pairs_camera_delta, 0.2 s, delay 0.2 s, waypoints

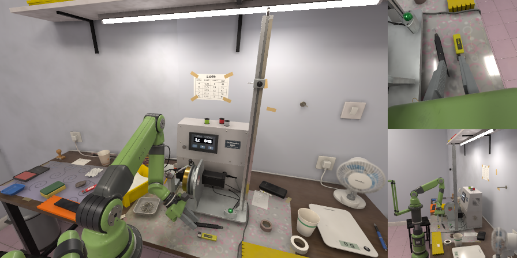R 11 402 724, 72 69 1, -23 25 -94, 28. Camera 666, 0 -93 -36

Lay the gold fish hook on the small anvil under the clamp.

position x=-42 y=+10 z=-29 rotation rx=-5.7 ry=+6.9 rz=+16.0
